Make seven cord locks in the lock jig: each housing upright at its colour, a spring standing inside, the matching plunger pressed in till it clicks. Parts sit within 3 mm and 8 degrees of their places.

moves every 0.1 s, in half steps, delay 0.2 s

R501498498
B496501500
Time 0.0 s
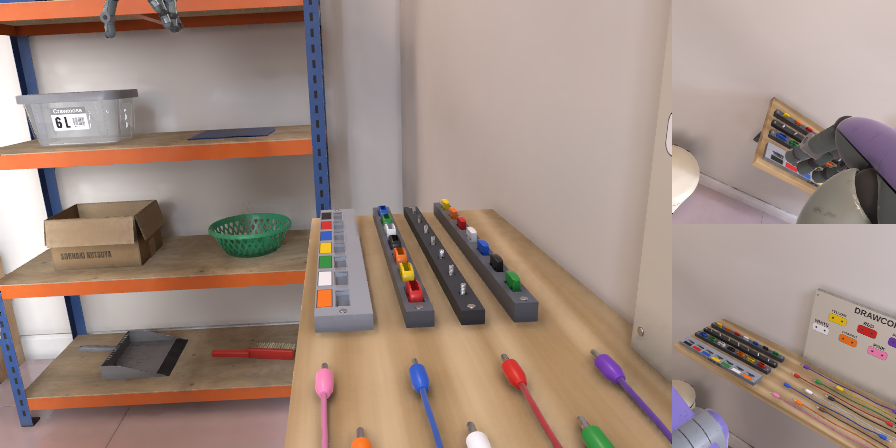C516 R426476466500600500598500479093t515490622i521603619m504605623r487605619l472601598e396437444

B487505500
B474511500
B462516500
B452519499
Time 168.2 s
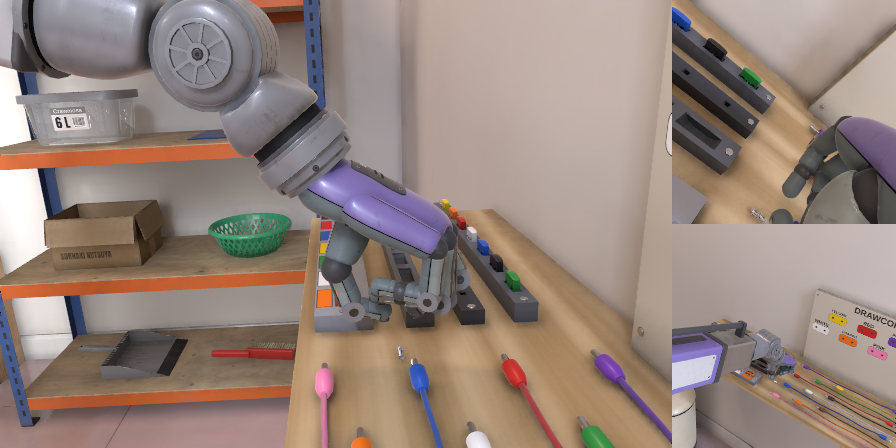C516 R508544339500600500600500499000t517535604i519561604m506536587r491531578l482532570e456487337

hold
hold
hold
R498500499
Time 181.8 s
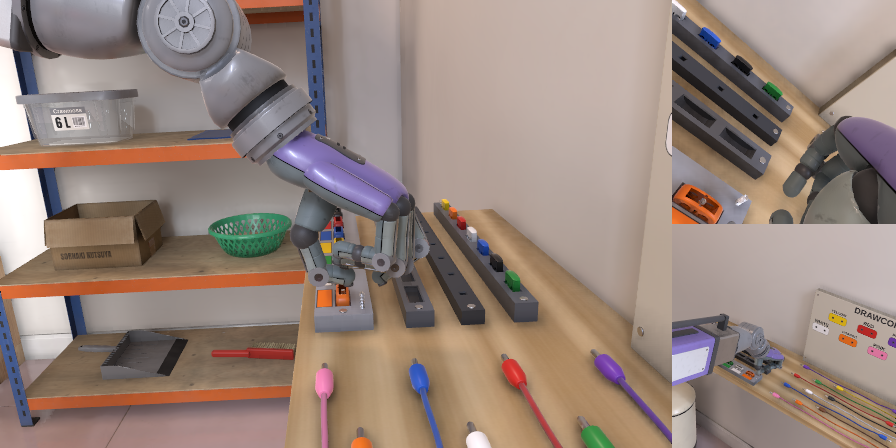C516 R502540347498600499600502494000t518534604i518562604m507536586r492532578l482532570e450482347

R498502499
R498500499500500500500
hold
hold
R498504517t500502500
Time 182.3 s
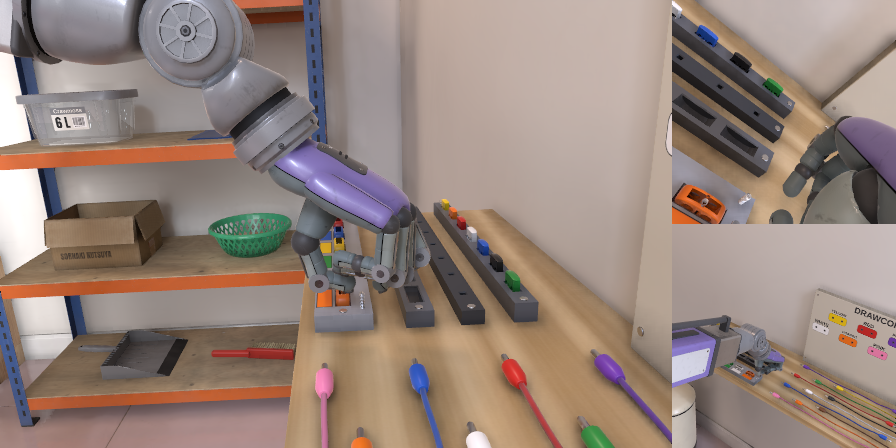C516 R502542347497600500600503493000t518534604i518562604m507536586r492532578l482532570e451483345

R498510535t500502499i500497499m500499499r500499498l501500499
R499516533t500501501i500499500m500500501r500499500l500500501
R500518518t500501500r500500499
R499516506t500502499i500498499m500500498r500499497l500500499
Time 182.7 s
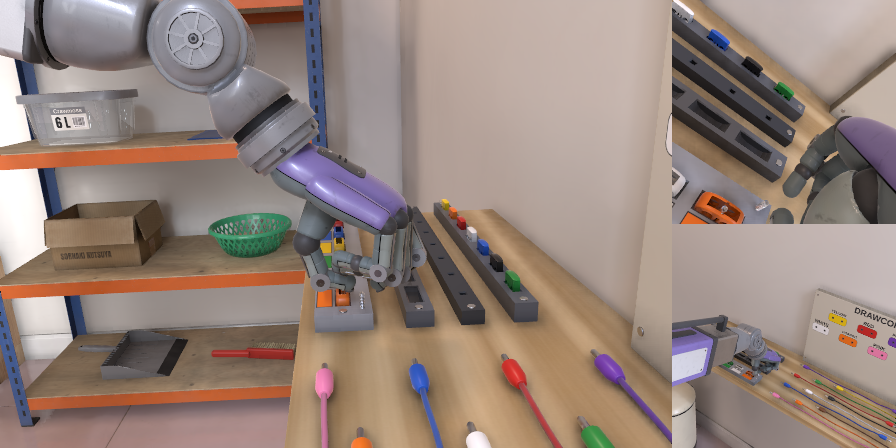C516 R502543352497600500600503493000t518535603i518561604m507536586r492531578l482532570e451484348

R497512501t500501500i500499500m499501500r499500500l500500501
Rt500501499i500497499m500500499r500499498l501500499
Rt500499501i500499500m500500502r500500501l500500501
Rt500500501m500500501
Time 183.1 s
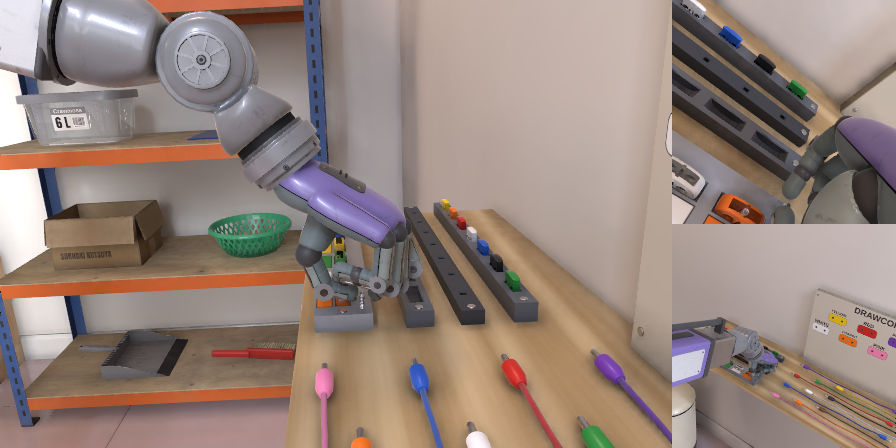C516 R502546353497600500600503493000t518537603i519560604m506536585r491531577l482532570e451487350

Ri500501500
hold
Ri500499500
Rt500500499m500500499r500500499l501500500
Rt500501500i500499500m500501500r500501500l501501501
Rt500501500m500500499r500500499l501500500
Rt500501500
Rm500500501r499500500
Ri500499500m500499500r500500499
Rm500499499r500500498l500500499
Rr500499498l501500499
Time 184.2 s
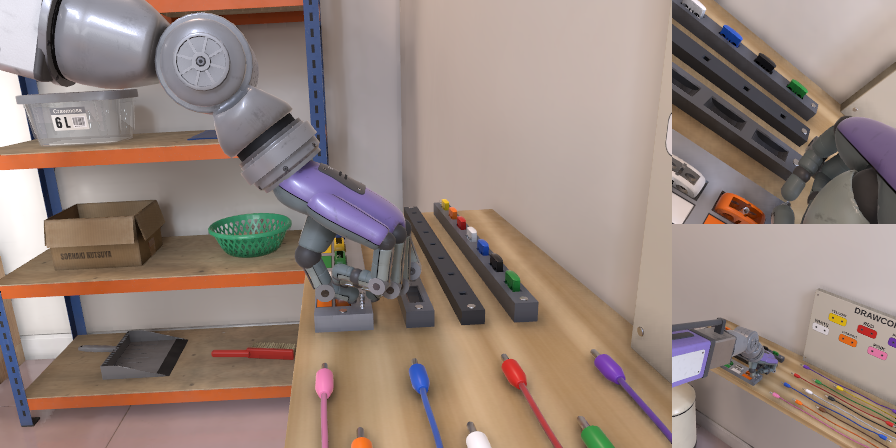C516 R502546353497600500600503493000t518538604i519558604m506536586r491531578l482532570e451487350

Rt500501500i500499499m500501501r500500501l500501501
Rt500504500i501496499r500500501
hold
Rt500501500i500500501
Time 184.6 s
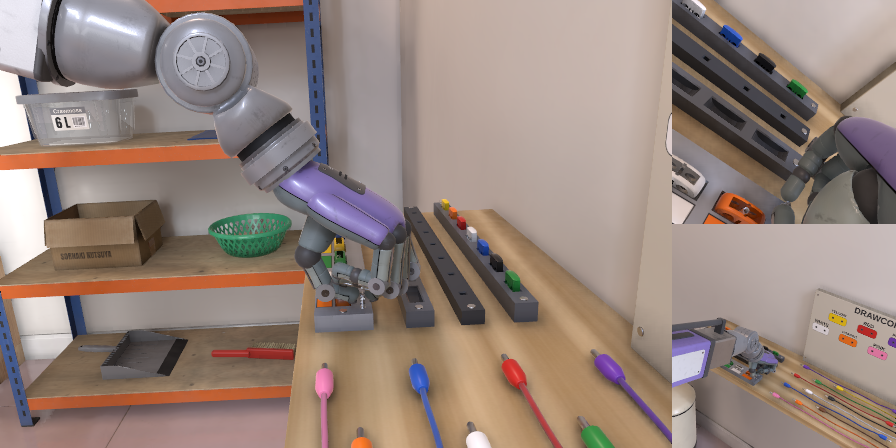C516 R502546353497600500600503493000t518538604i519557603m507536586r491531578l482532569e451487350

Rt500499499i500500499m500499499r500500498l501500499
Rm500499498r500499497
Rt500501499i500498499m500499497l501499498
Rr500499497
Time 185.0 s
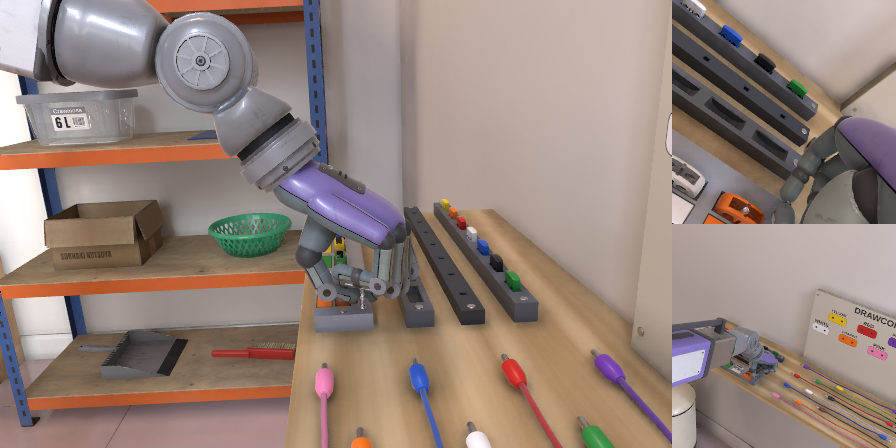C516 R502546353497600500600503493000t517539604i519556604m507536586r491531578l482532570e451487350

Ri500499500m500499498
Rl501500499
hold
hold
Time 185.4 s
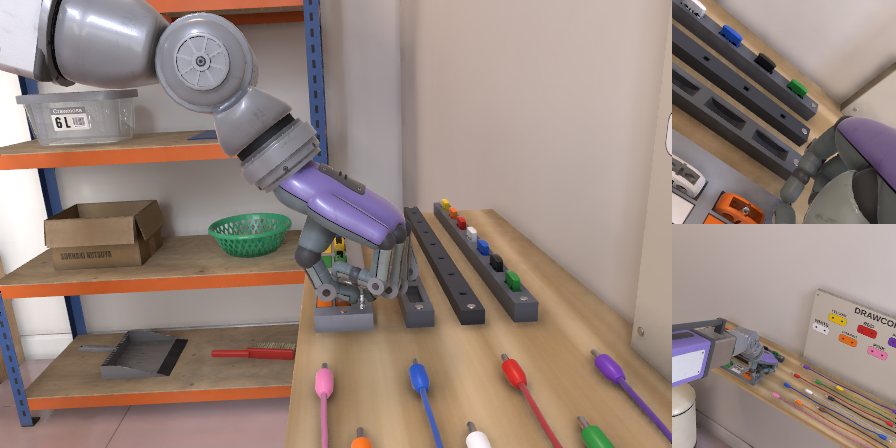C516 R502546353497600500600503493000t517539604i519556603m507535584r492530575l482531568e451487350

R498492499
R500484500
R504474502
R510468507
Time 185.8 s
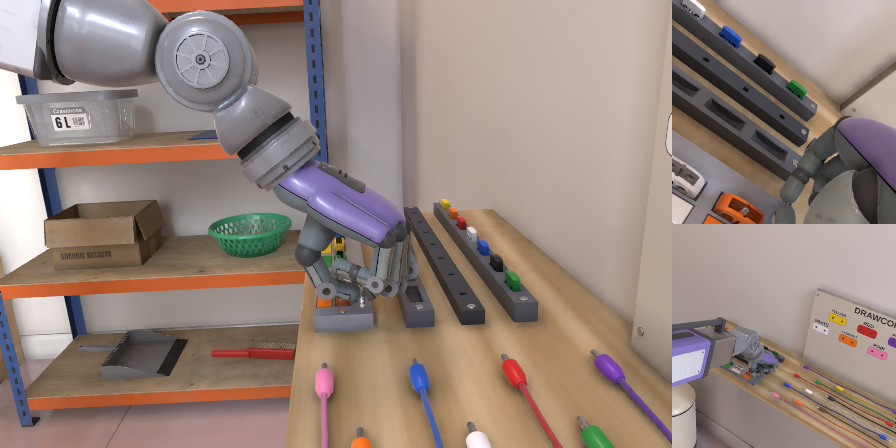C516 R502546353497600500600503493000t517539604i519556603m507535583r492530575l482531567e451487350

R534474526
R559484547
R580494562
R587500566
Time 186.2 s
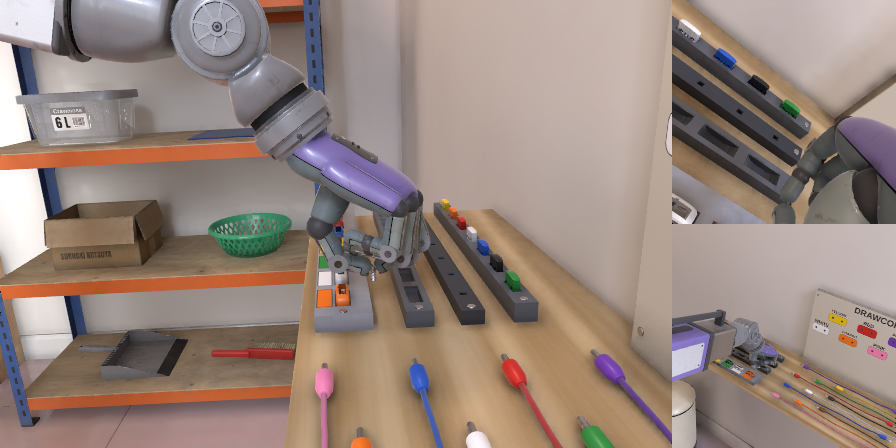C516 R506541357497600500600503493000t517539604i519556603m507535583r492530575l482531567e454483352

R577514560
R559526547
R532520526
hold
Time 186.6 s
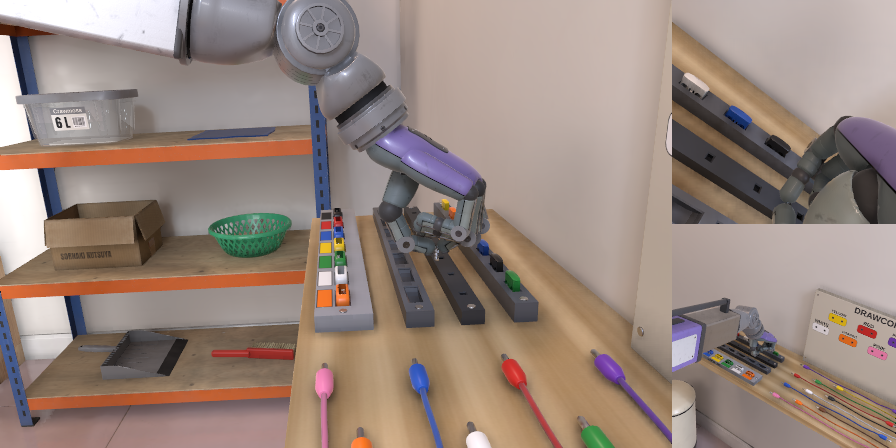C516 R522542369496600500600504493000t517539604i519556603m507535583r492530575l482531567e470484363

hold
hold
R498498499
hold
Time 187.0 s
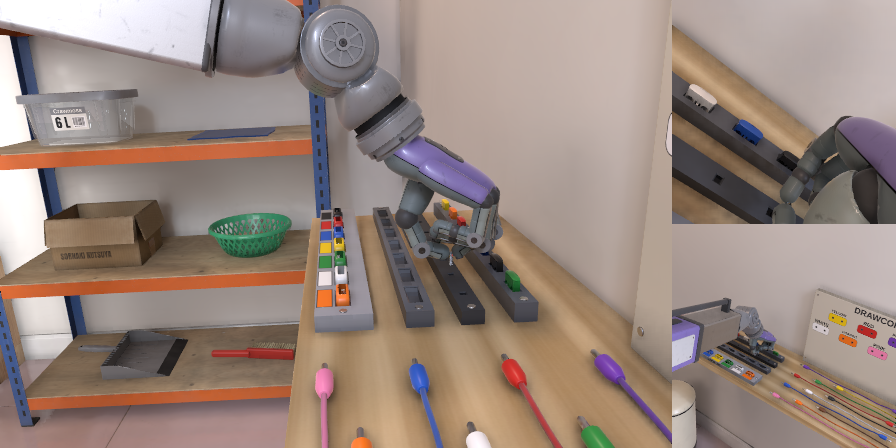C516 R525544371497600500600503493000t517539604i519556603m507535583r492530575l482531567e474487366

R498506499
R498512499
hold
hold
R498498499
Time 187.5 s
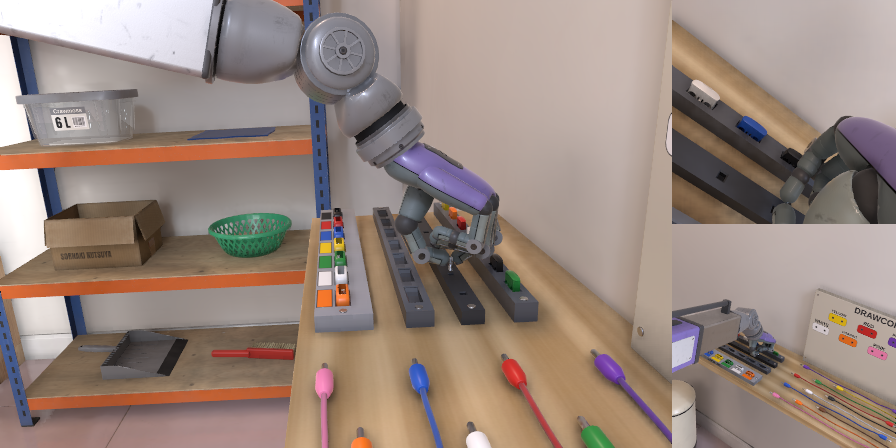C516 R525546372497600500600503493000t517539604i519556603m507535583r492530575l482531567e474488366

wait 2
R498502499
R498506499
R498506499
R498504499
R498502499
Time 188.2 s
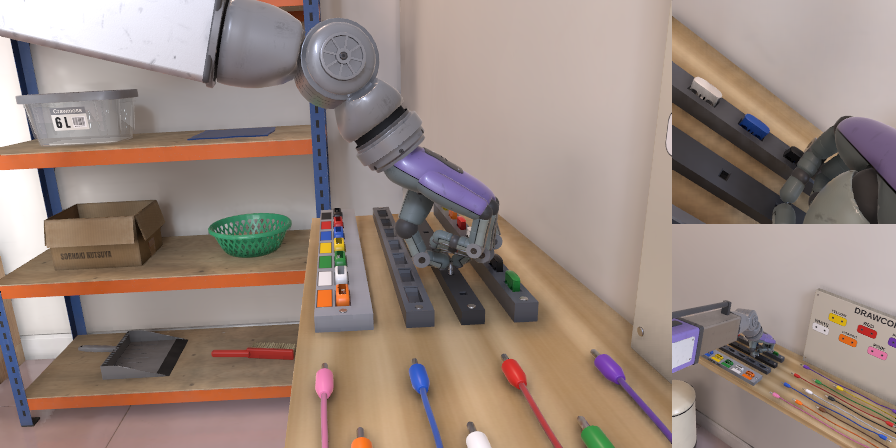C516 R525547372497600500600503493000t517539604i519556603m507535583r492530575l482531567e474489366

hold
hold
hold
Rt500501500
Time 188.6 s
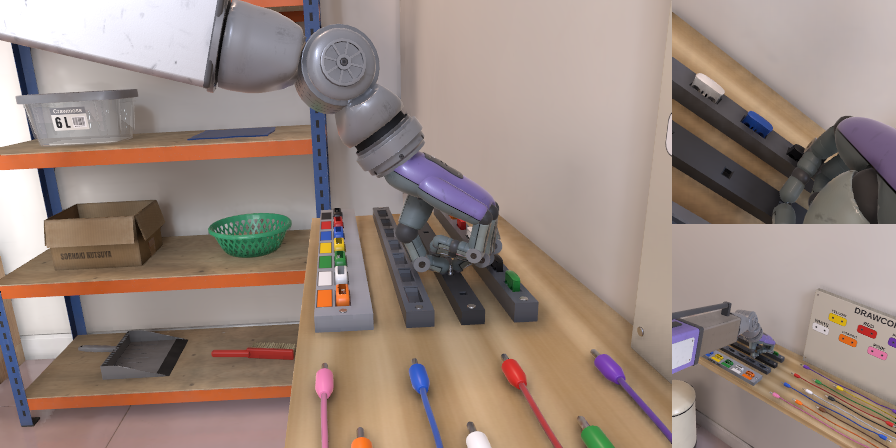C516 R525548372497600500600503493000t517539604i519556603m507535583r492530575l482531567e474490366

Rt500500499
Rt500499500i500501500
hold
Rt500498500i500502500
Ri500502501
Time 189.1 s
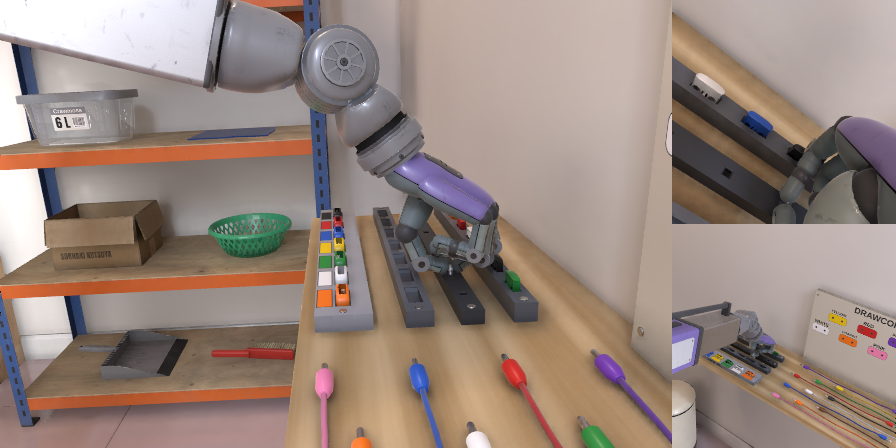C516 R525548372497600500600503493000t517538604i519556603m507535583r492530575l482531567e474490366

Rt500498500i499503501r500500501l500500501
Rm500501502r500500502l500500502
Rm500501503r500501502l500501502
Ri500502500l500501502
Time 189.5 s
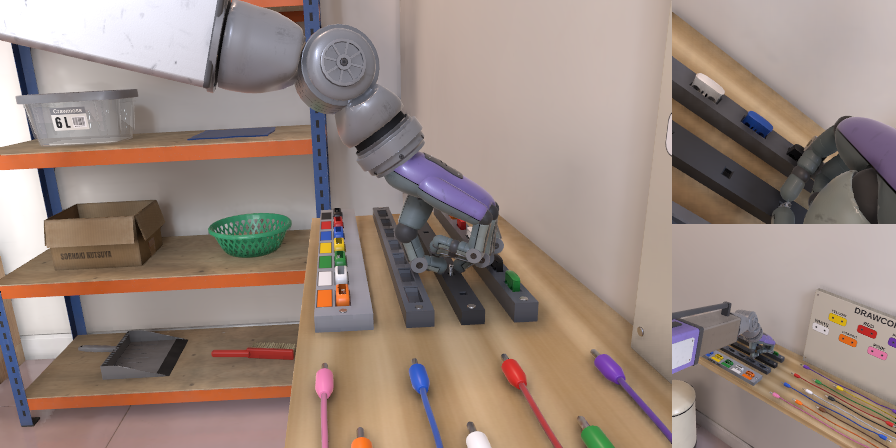C516 R525548372497600500600503493000t517536604i519558604m507535583r492530575l482531567e474490366

R499494497
R499488497
R499482497
R499478493
R497480492i500499500r500500501l500500501
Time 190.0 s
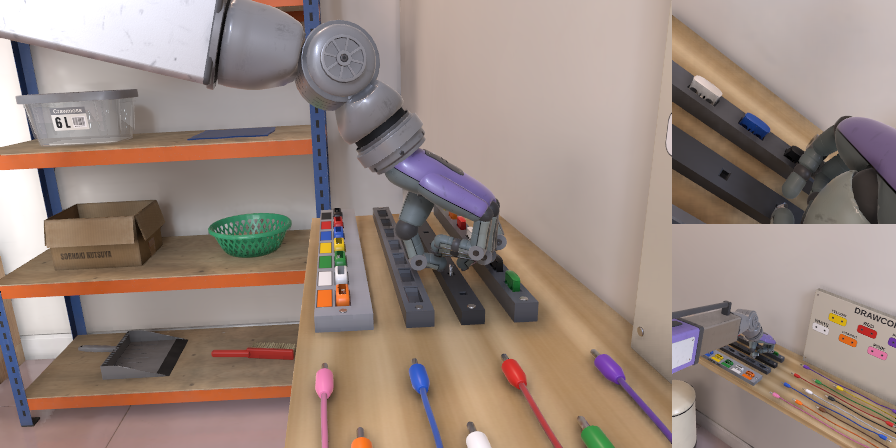C516 R525547372497600500600503493000t517536604i519560604m507536586r492531577l482532569e474489366

hold
Rm500501501
hold
hold
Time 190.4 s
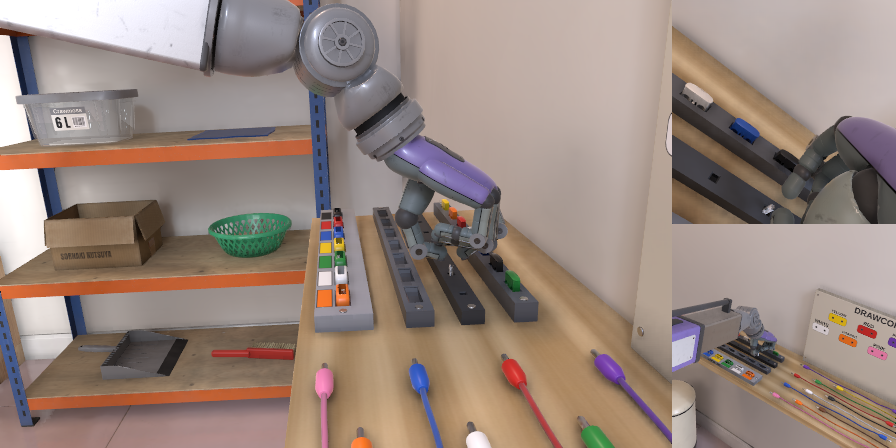C516 R525544371497600500600503493000t517536604i519560604m507536587r492531578l481532570e474487365

R498494499t500501500i500499500
R497490501501502503500i500499499m500499498r500500498l501500499
R496492503502512510500i500499500m499500500r500500499l501500501
R496498503504522518500t500501499i500499499m500499499r500500498l501500499
R498504504505528525500i500499500m500499498r500499498
R499504502505528525500t500501500m500500501r499500500l500501501
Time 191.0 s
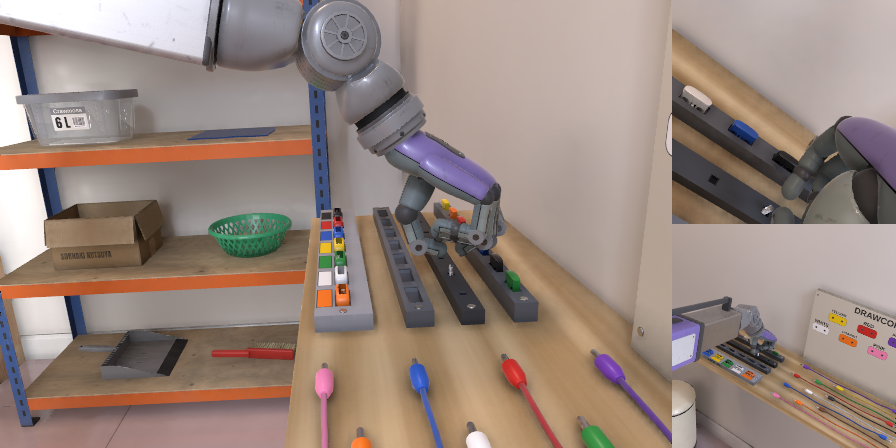C516 R524543371496600501600505492000t517536604i519559604m507536586r492531578l482532570e475485366

R500502500502518517500
R498498499502508505500i500501500r500500501
hold
hold
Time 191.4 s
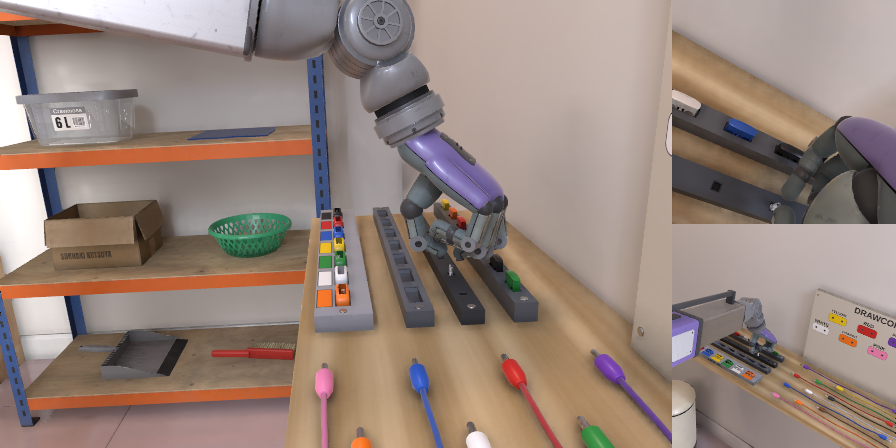C516 R524544372480598506594521474000t517537603i519558604m506536586r491531578l482532570e482484368

hold
R499504497
R501508498
R500510500
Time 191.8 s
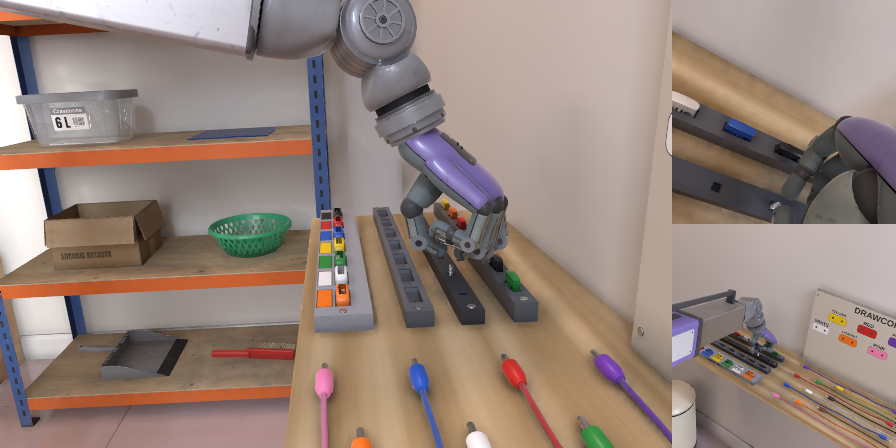C516 R524544372480598507594521473000t517538604i519559603m506536587r492531578l482533570e482484369

R498508499
hold
hold
hold
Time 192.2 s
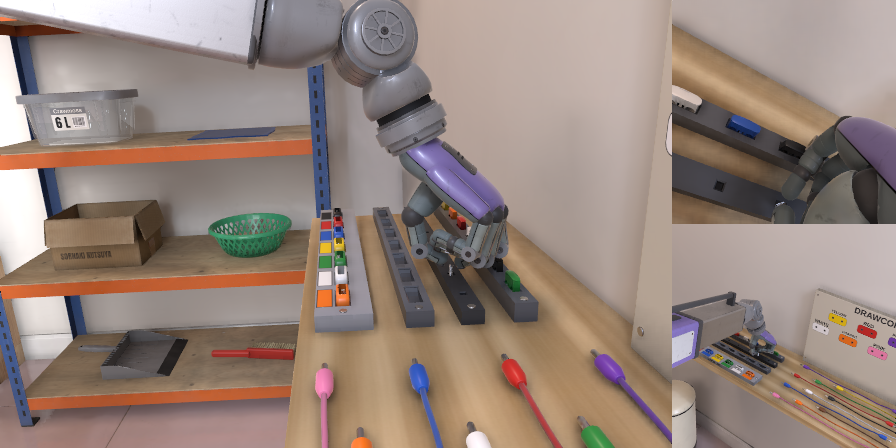C516 R524547372480598506594521473000t517538604i519559603m506536587r492531578l482533570e482486369

R501494498
R504494497
hold
R498500499
R498502499
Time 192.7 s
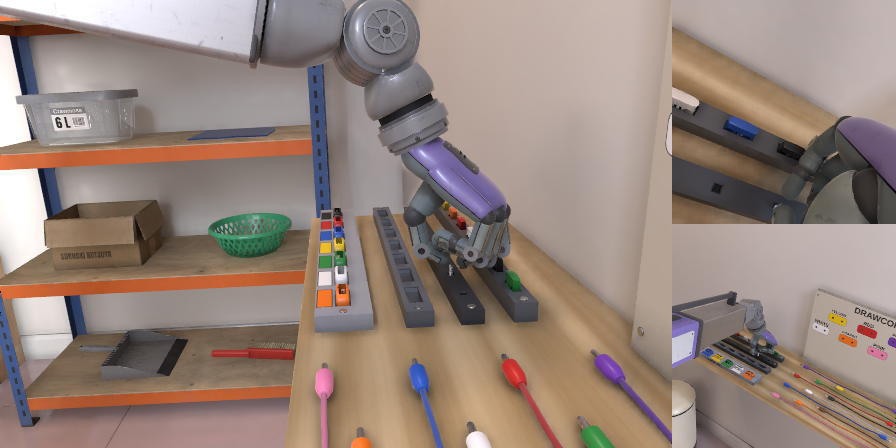C516 R525546372480598506594521473000t517538604i519559603m506536587r492531578l482533570e483485368

R498500499
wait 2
R498496499
R498494499
hold
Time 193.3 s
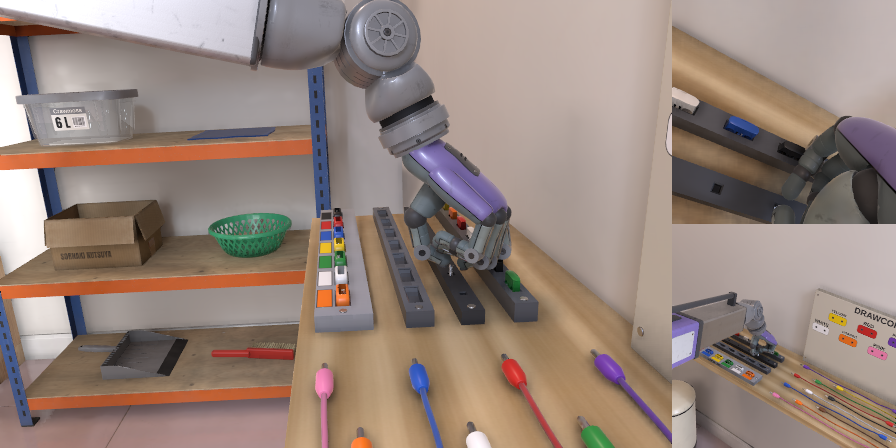C516 R525547372480598507594521473000t517538604i519559603m506536587r492531578l482533570e483486368

R498500499
hold
hold
hold
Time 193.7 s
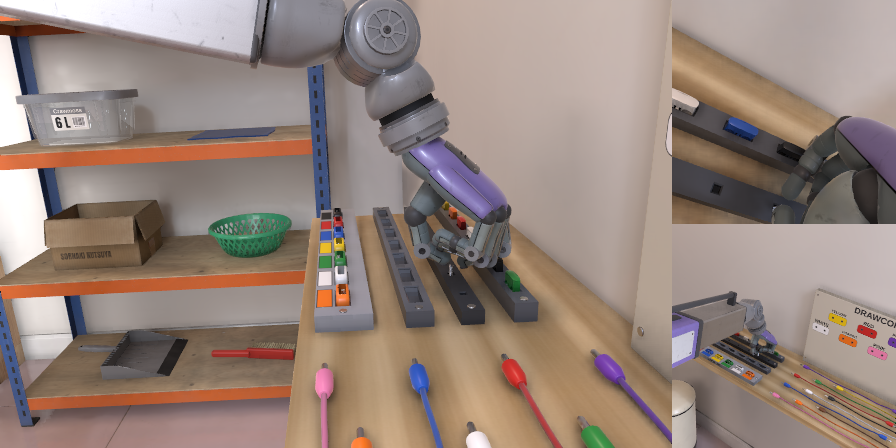C516 R525546372480598507594521473000t517538604i519559603m506536587r492531578l482533570e483486368

R496494498
hold
hold
R498500499
hold
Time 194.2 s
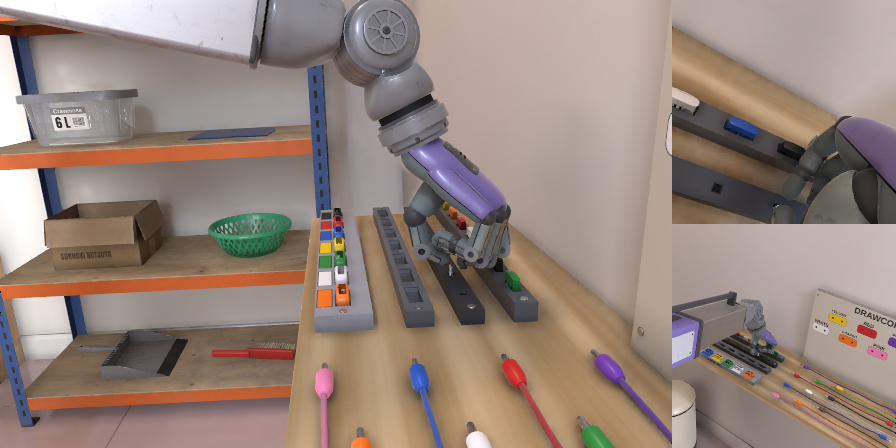C516 R524546372480598507594521473000t517538604i519559603m506536587r492531578l482533570e483485368

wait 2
Rt500501500i500499500
Rt500504500i500496499
hold
Ri500496499
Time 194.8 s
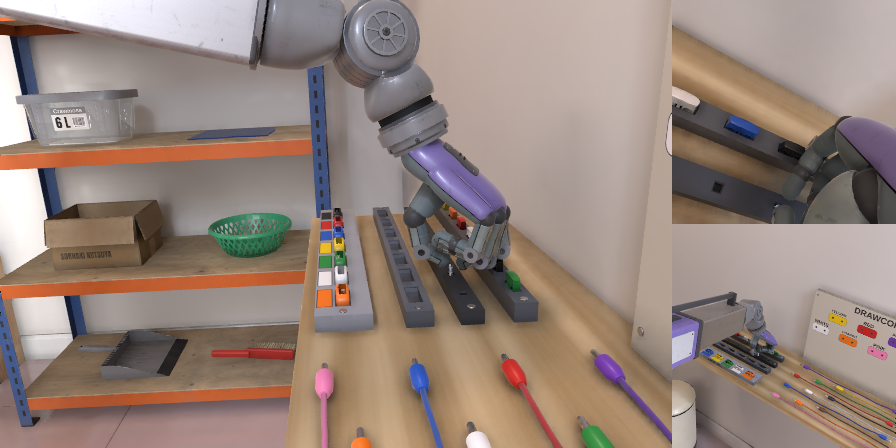C516 R524547372480598507594521473000t517538604i519559603m506536587r492531578l482533570e483486368

Rt500502500i500497499
Rt500497500i500500501
Rt500498499i500499500m500499498r500499498l501499499
Rt500499499m500499497r500499496l501499497
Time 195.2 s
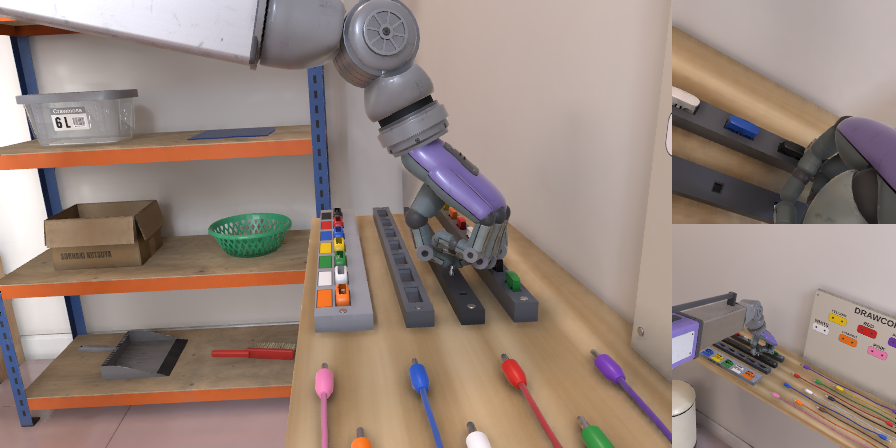C516 R524547372480598507594521473000t517541604i519555603m506536587r492531578l482533570e483486368

Rm500499496
Ri500499499m500499497r500499497l501500498
Rt500501500i500499499m500499497r500500497l501500499
Rl501500499
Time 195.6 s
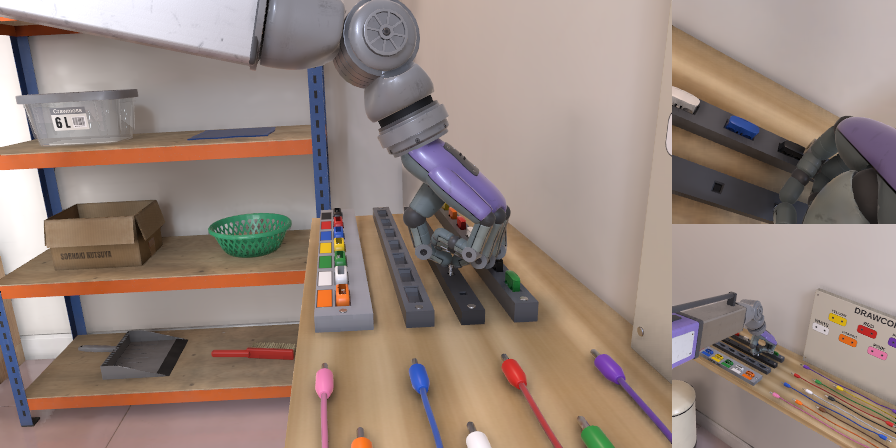C516 R524547372480598507594521473000t517540603i520554603m506535584r492530576l482532568e483486368

hold
Rt500502499i500499499m500500499
Rt501502499i501498499m500500498r500499497l501500499
Rm500499497r500499496l501500498
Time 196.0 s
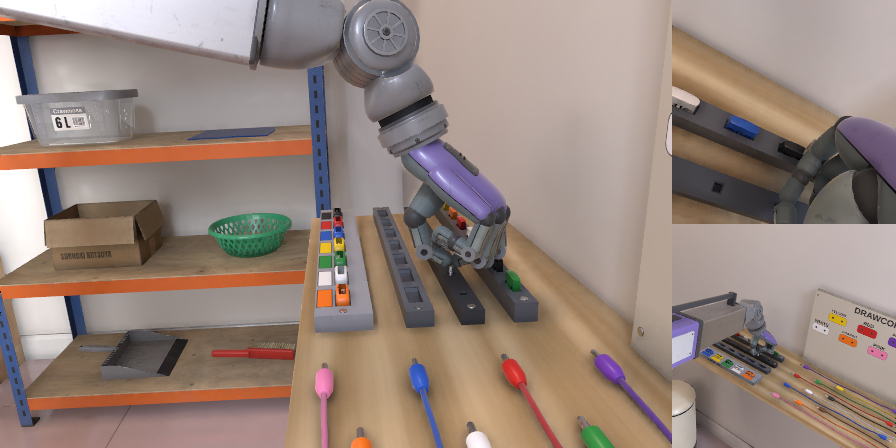C516 R524547372480598507594521473000t517540603i520553602m506534582r492530574l482531566e483486368

Ri500498499m500499496l501500497
Rr500500497
Rr500500497
Rt500503499m500500499l501500499
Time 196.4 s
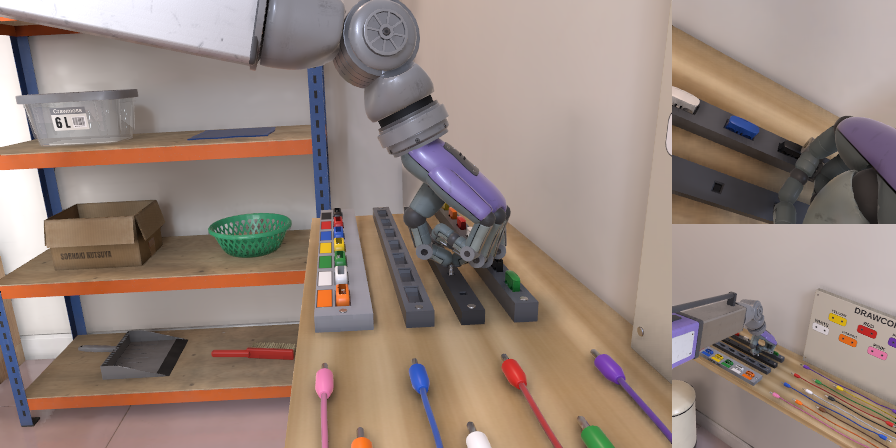C516 R524547372480598506594521473000t518540603i520553602m506534579r492530571l483531564e483486368

R498494499
R498490499m500500499
Rr499500498
hold
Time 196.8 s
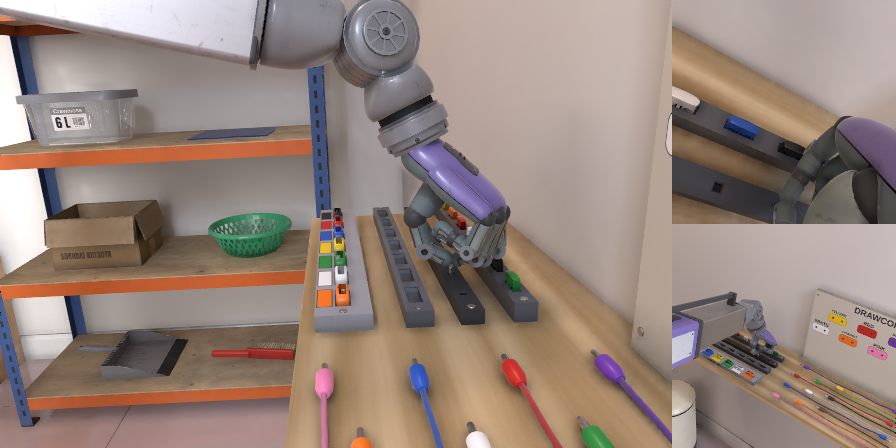C516 R524546372480598507594521473000t518541603i520553602m507534577r492529569l483531562e483486368

hold
R499494497
R497488496
R494484499
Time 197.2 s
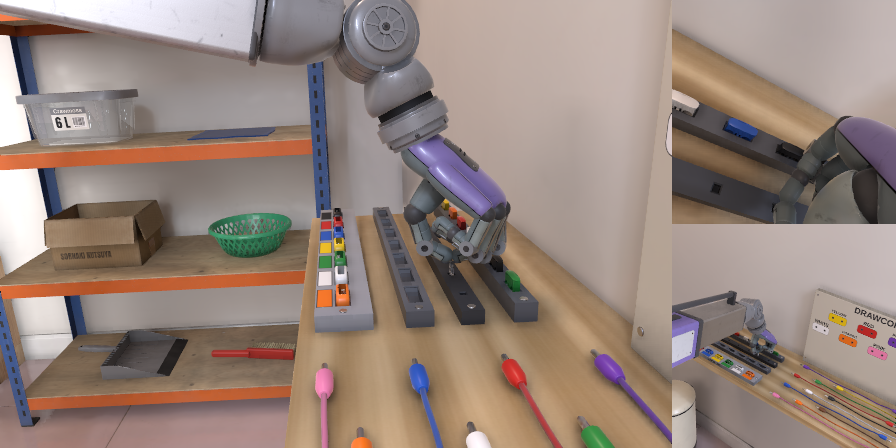C516 R524546372480598507594521473000t517541604i520553602m507534576r492529569l483531562e483485368

R483480498501498503500
R456478497501488512500
R429478494501478521500
R408486495500472525500
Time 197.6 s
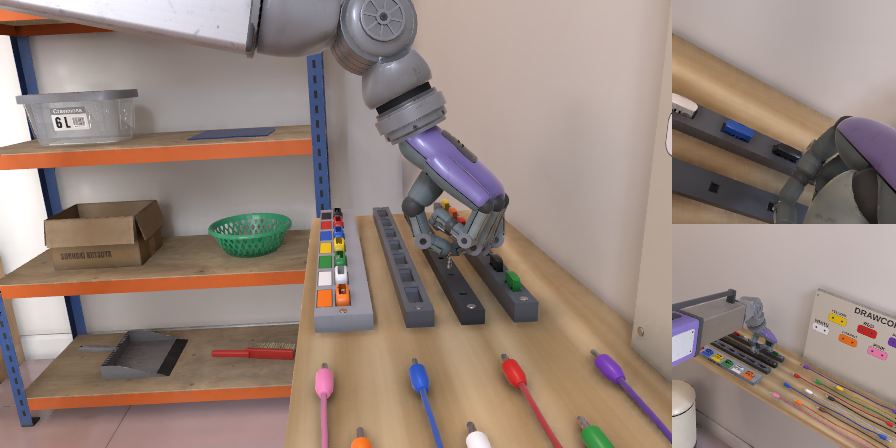C516 R523543372480598507594521474000t517541603i520553602m507534576r492529568l482531562e482483368

R399494495500470525500
R408500495500480518500
R426502495
R454502497
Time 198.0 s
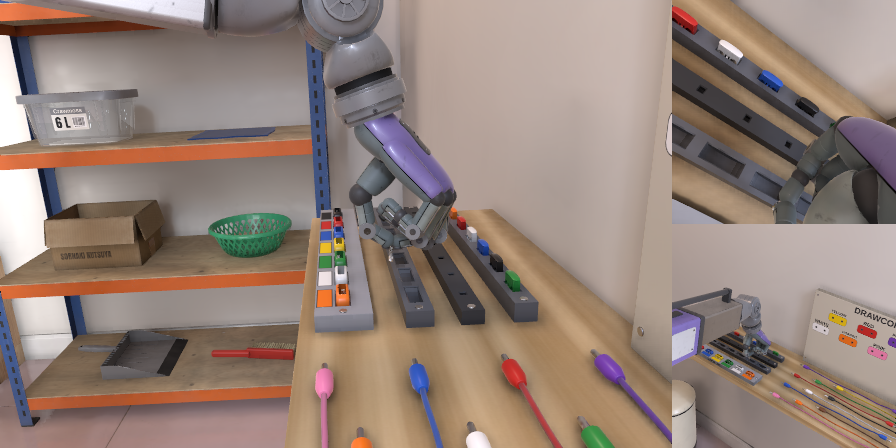C516 R507541370465594502593535489000t517541603i520553602m507534576r492529568l482531562e474479365

hold
R496498498
hold
hold
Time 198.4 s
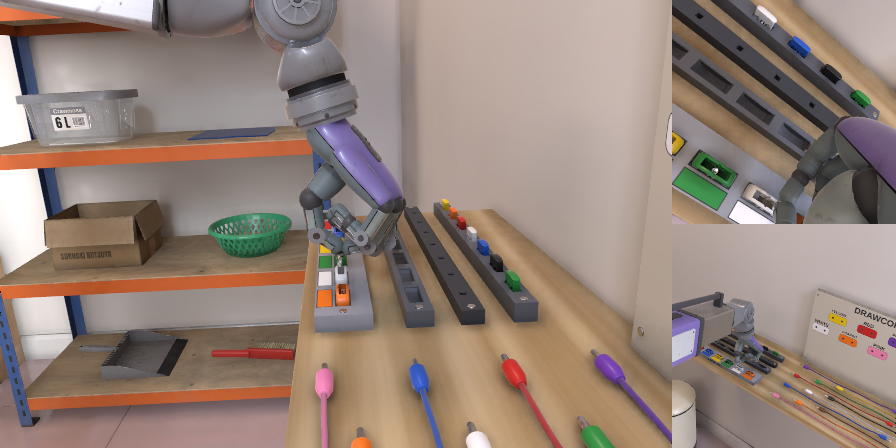C516 R497541370462592500592538493000t517541603i520553602m507534576r492529568l482531562e466479364

R527498500500500487500
R555498502500500473500
R573496502501500464500
R573496502501500464500
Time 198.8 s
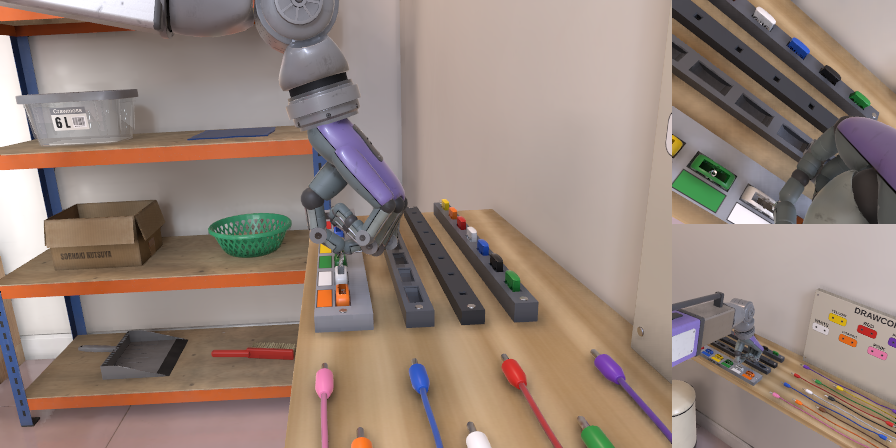C516 R499541370464593500593536493000t517541603i520553602m507534576r492529568l482531562e466479365

R573498502501500464500
R571500503501500464500
R560504502500500475500
R544506503
